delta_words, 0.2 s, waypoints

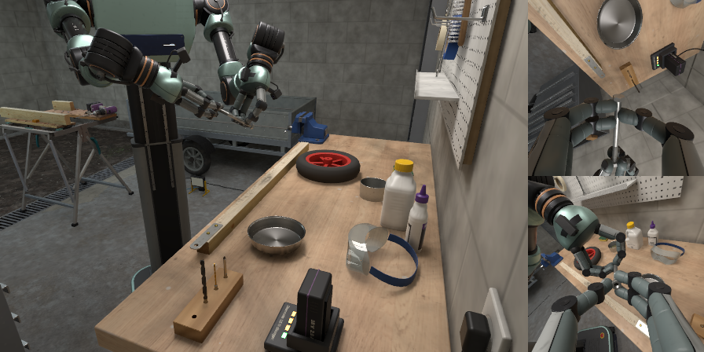R -114 154 780, 76 51 39, 28 29 -92, 1, tips 0 -12 145, 12 6 146, -12 5 146. L -48 204 815, -25 81 -53, 60 -30 -74, 0, tips 0 11 129, 12 -7 130, -12 -7 130. Camera 1390, 0 38 92, 100 0 0

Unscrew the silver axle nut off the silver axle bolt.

R right 0 tipnear 21 ccw 14 tipright 11 close 1t500508497i500491496m500494498 L right 0 tipaway 0 open 1t500486490i500512492m500512492
